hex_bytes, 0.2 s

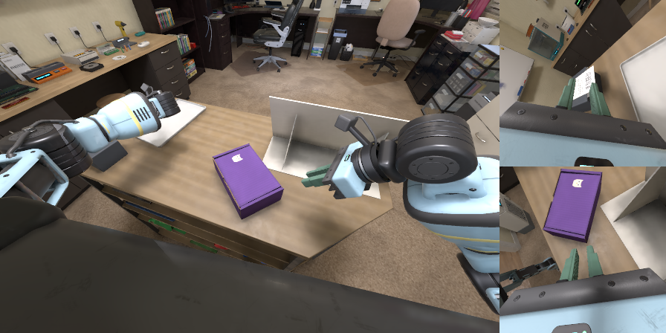R 145 328 229, -47 82 34, 60 1 80, 17. L -474 371 520, -94 33 5, 33 87 37, 27. Base. Head 12 51. Camera 503, 0 78 63, 100 0 0

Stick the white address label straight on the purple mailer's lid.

800800800800800800D8E7E08558838AA80E74AAC3800800800800800
